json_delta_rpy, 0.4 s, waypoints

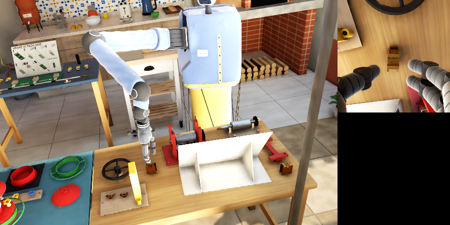R 779 -356 113, 0 0 -100, -100 4 0, 45, tips 0 -34 176, 15 33 178, -15 33 178. Base. Camera 1887 -82 1039, -85 -11 -52, -7 99 -11

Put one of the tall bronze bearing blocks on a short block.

{"arm": {"position": {"x": 1.1, "y": -0.6, "z": -31.4}, "grip": 0.29, "thumb": {"thumb_x": 0.0, "thumb_y": 1.4, "thumb_z": 0.0}, "index": {"index_x": 0.0, "index_y": -1.8, "index_z": 0.0}, "middle": {"middle_x": 0.0, "middle_y": -1.8, "middle_z": 0.0}}}
